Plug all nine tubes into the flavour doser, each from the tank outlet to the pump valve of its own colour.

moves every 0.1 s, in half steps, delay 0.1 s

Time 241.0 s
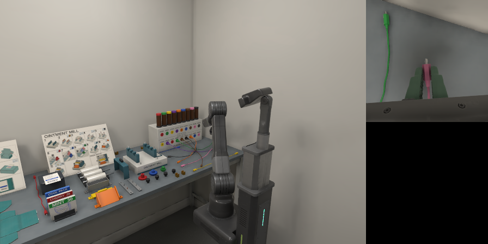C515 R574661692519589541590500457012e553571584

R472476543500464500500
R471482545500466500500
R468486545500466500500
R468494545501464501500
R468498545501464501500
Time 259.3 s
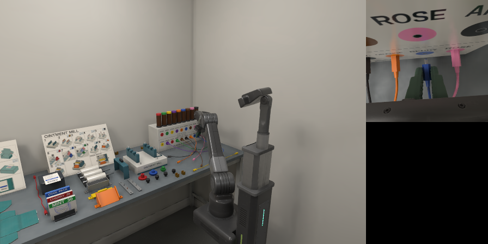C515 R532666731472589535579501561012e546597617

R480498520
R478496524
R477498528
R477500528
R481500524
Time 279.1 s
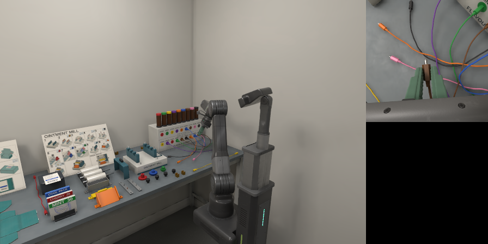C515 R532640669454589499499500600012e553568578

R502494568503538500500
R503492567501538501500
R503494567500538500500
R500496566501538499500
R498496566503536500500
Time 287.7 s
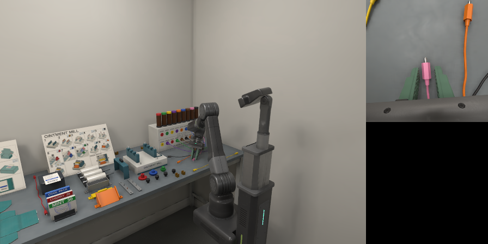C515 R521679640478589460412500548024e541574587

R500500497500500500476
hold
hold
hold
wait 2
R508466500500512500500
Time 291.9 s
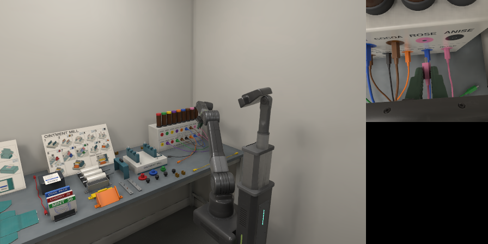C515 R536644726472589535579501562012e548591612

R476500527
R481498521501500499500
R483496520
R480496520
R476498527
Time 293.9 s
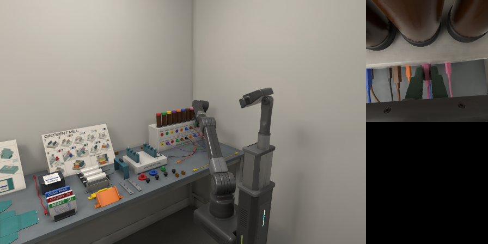C515 R530644734474591532579501561012e543606624

R491500508508500503500
R501500496507500502500
R502500493
hold
hold
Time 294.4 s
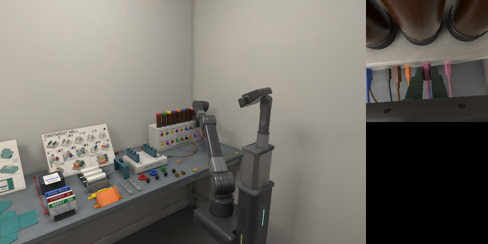C515 R530644734474590535579499561012e543601620

R499500493500498500512
R500500494
hold
hold
hold
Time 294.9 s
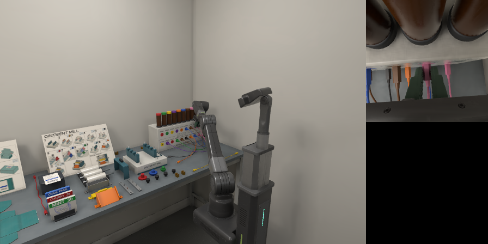C515 R530644734474590536579499562012e544601620

hold
hold
hold
R501494496
R506478489
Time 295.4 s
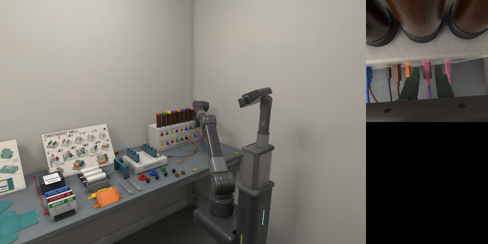C515 R530644733474590535579499562024e544601620

R513460479500504500500
R522460471500516500500
R529472466500530500500
R532484464501536501500
R533492462500536500500
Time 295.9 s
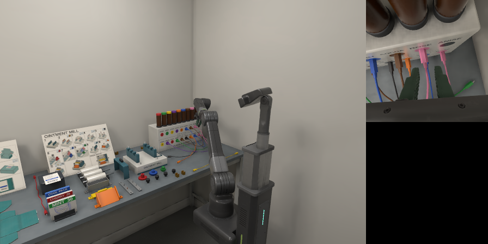C515 R537637726480590540589500545024e546589610

R533500462500536500500
R533506462500536500500
R535508461500536500500
R533510462500536500500
R532512461501536499500
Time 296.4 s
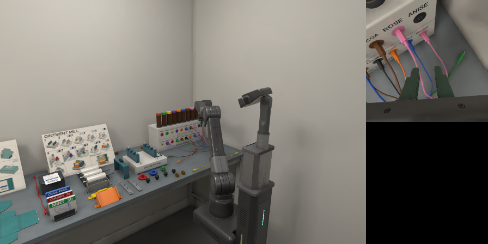C515 R545638717493590544599500516024e547581600

R532514461501538499500
R533514462500538500500
R532518464500536500500
R532522464499536499500
R530522465500536500500
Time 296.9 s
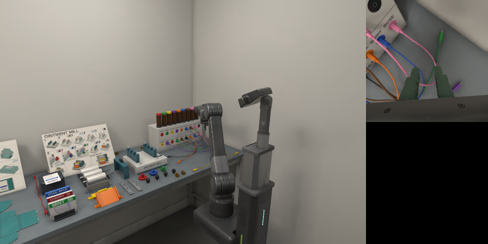C515 R555644706511590543597500476024e548575590

R529526466500536500500
R527528465500536500500
R525530468501536499500
R523532469501536499500
R523536472500536500500
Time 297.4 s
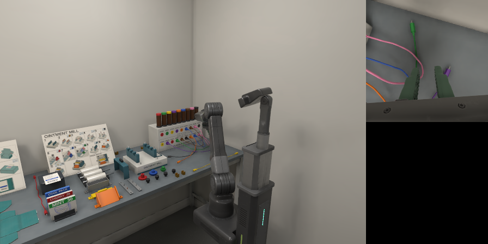C515 R562652699524589538585500448024e548573588

R522538473500538500500
R520538475500538500500
R517540475500536500500
R516544476499532499500
R514542480500528500500
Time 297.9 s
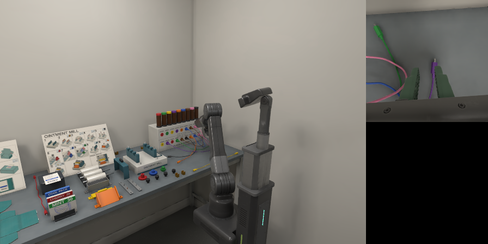C515 R568665692537589526559499420024e547576592

R509524486500518500500
hold
R500498497
hold
R499502499
R503520500503502500500
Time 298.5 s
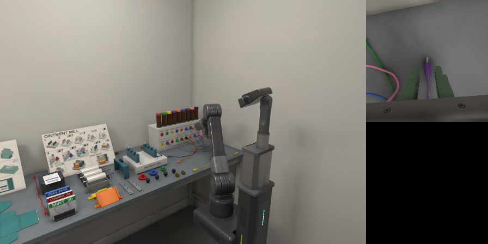C515 R569668690539589523553499415024e547577594

R507540502503504500500
R507542502500504500500
R506536500500502500500
R504524499
R501514499
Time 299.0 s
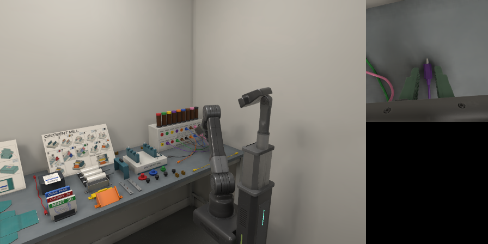C515 R571677691539589523551500414024e547580598

R500506497
R500502497
hold
R500500497500500500476
hold
hold
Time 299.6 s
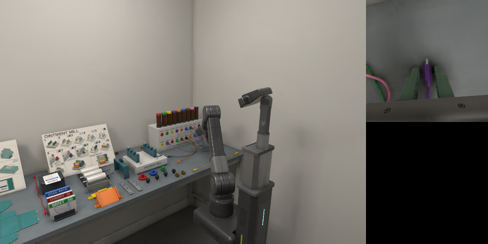C515 R571679691539589523551500414024e546580599

hold
hold
hold
R484474498500490500500
R472446497500478500500
R468434495500470500500
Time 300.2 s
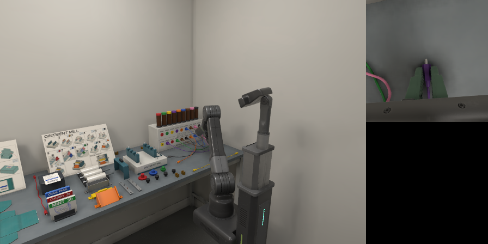C515 R569676691538589525555500417012e546578595

R469438497500466500500
R469442500501466501500
R467442498501464501500
R463444497500464500500
R460446497500466500500
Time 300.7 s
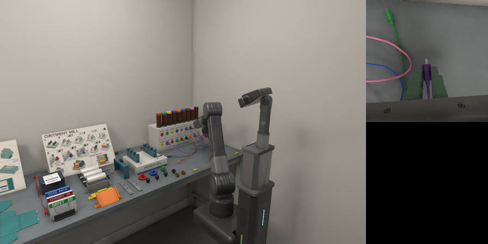C515 R561661691529589535577500437012e546572586

R458448497500466500500
R455452494500464500500
R449456494500464500500
R446460494500464500500
R444466494500464500500
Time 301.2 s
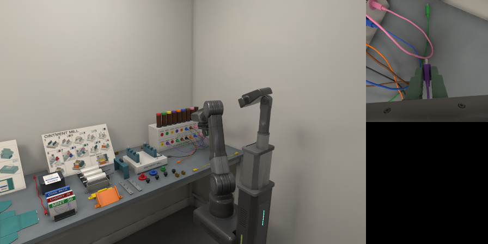C515 R548647690515589543594500466012e546569577

R439470492501466501500
R438476491501466501500
R438482491500464500500
R435486491499464501500
R434490492499464501500
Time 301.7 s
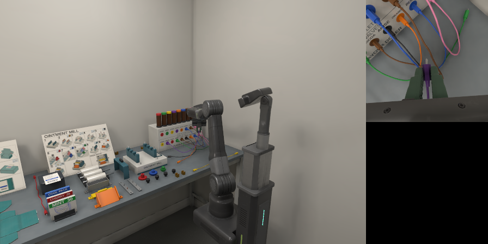C515 R532640689500589546600500500012e544567573

R434492492500464500500
R434496495500466500500
R434498500500466500500
R435504505500464500500
R438508510501464501500
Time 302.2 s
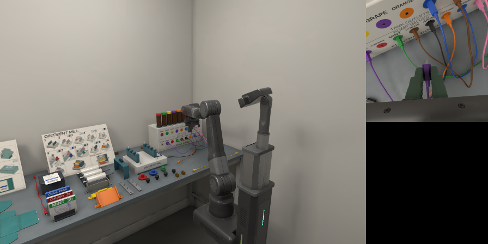C515 R513639688485589543594500533012e541568574

R442514518501466501500
R449520528499470501500
R457524530499476501500
R477516519501486501500
hold
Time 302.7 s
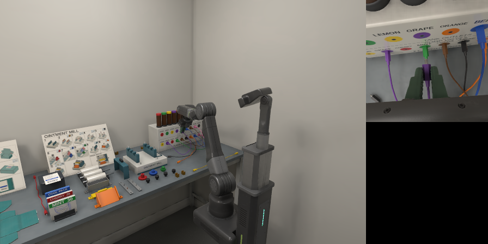C515 R497644694473589536580501560012e535574585

R500496497
R500498497
hold
hold
R488498514499500499500
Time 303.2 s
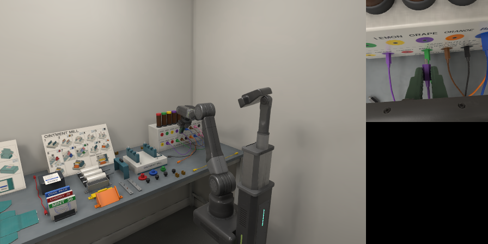C515 R497645695472589536579500562012e535574585

R477498528
R477502528
R481498521
R483496520
R481498521
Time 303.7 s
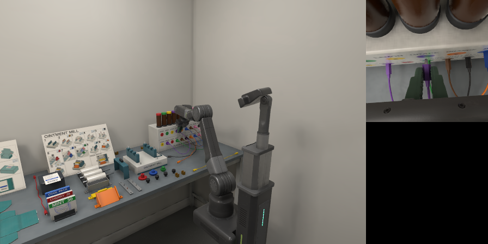C515 R492645701472589535579500562012e531578591

R478498527
R476500529
R477500528
R484500521
R493500510508500503500
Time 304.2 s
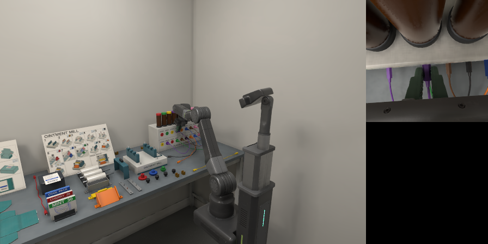C515 R490644703474591532579501562012e529582596

R501500499506500503500
R501500496
hold
hold
hold
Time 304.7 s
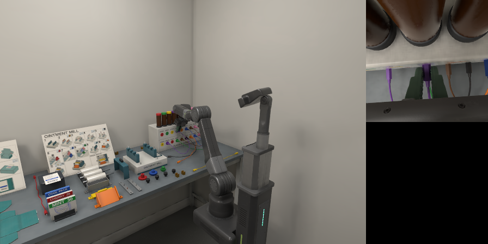C515 R490644703473590534579500562012e530580594

R500498497500500500512
hold
hold
hold
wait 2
R504490493
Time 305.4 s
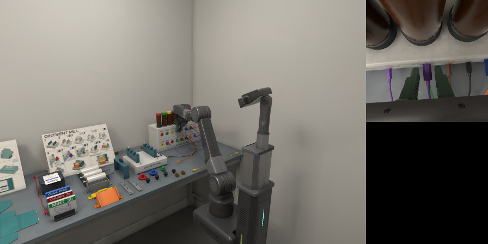C515 R490644703473590534579500562024e530580594

R510470485
R516460473500492500500
R519464459500478500500
R515476449500466500500
R508488442500462500500
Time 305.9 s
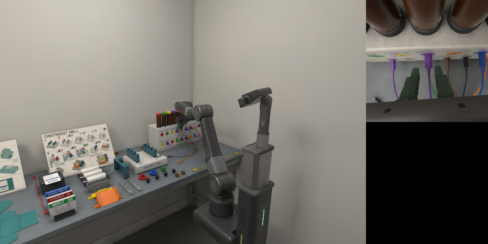C515 R493638698471590532574500568024e533576589

R504498438501462501500
R502504436500462500500
R501506438500462500500
R499510439500462500500
R500512436500462500500
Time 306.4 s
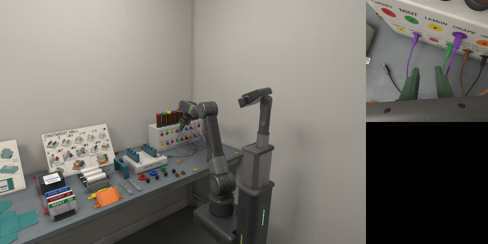C515 R495638680460590518541500591024e539570578

R500512436500462500500
R498512438500462500500
R497516439500462500500
R499518439497462500500
R501518441499462501500
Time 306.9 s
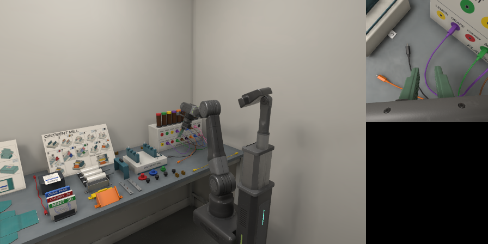C515 R494642663456590503505499600024e541567572

R499522442500462500500
R499526442500464500500
R501528443500464500500
R501530446500462500500
R501534449500462500500
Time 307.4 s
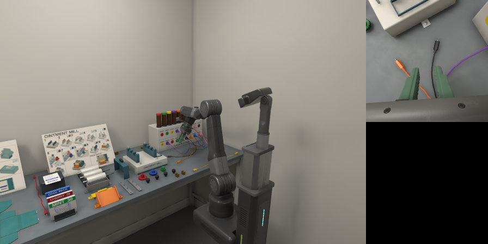C515 R494650647457589487470499595024e541566569

R502538453499462499500
R502540456499462499500
R502544459500462500500
R502546459499464501500
R503548463499468501500
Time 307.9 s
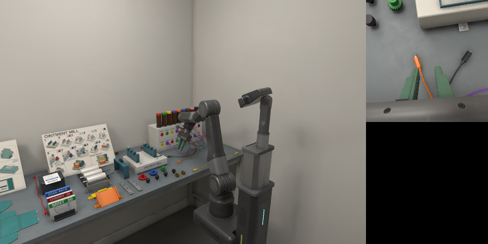C515 R494660636464590473440500580024e539567571

R503540472500476500500
R502518484501488499500
hold
R501498499500500500500
hold
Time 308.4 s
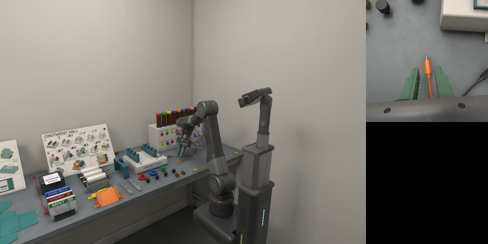C515 R494668630470589467426500568024e537568573

R497510497500498500500
R493530493499496501500
R492544491499494501500
R493540493
R496530496
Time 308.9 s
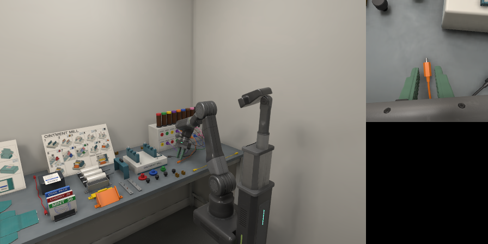C515 R493674629470589465424500565024e535570576

R499522496
R500512497
R500504497
R501500499500500500476
hold
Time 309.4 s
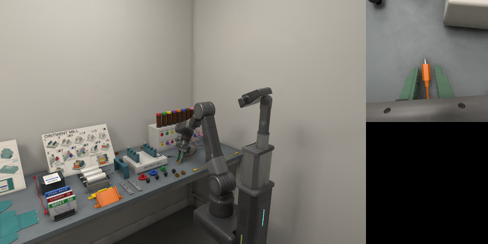C515 R492679629470589465424500565024e533571578

hold
hold
hold
hold
R507466499500512500500
R516432502500524500500
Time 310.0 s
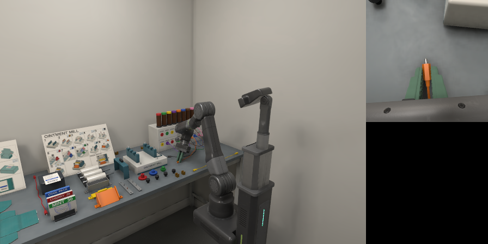C515 R493679629470589465425500566012e533571578

R523420506501530501500
R524426513500534500500
R528430520500536500500
R532434525500536500500
R538438530500538500500
